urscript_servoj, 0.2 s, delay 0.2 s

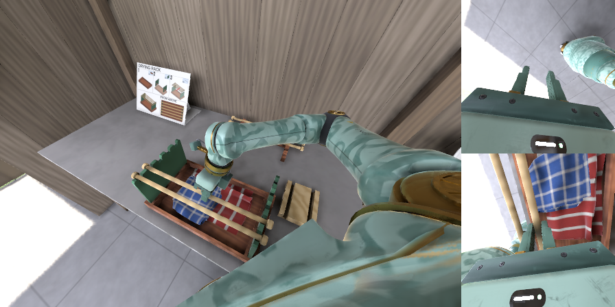R joints 68 41 -77 128 102 -94 76, 344 -77 182, 1 33 -95, 57 -78 -26, 15. L joints 111 96 -104 112 127 -114 28, 330 506 254, 0 1 -100, -42 -91 0, 36. Torso joints 396. Base. Head -28 48. Camera 117 -37 611, 59 -31 -74, -47 -88 0
servoj([1.1898, 0.7200, -1.3453, 2.2278, 1.7730, -1.6485, 1.3347]) # right
rq_move(220) # right
servoj([1.9421, 1.6766, -1.8167, 1.9493, 2.2137, -1.9949, 0.4961]) # left
rq_move(172) # left
set_torso([0.396])
set_base([0.000, 0.000, 0.0000])
set_head([-0.4871, 0.8361])

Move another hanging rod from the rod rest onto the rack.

servoj([1.2001, 0.7229, -1.3429, 2.2311, 1.7853, -1.6514, 1.3388]) # right
rq_move(177) # right
set_base([0.000, 0.000, -0.0001])
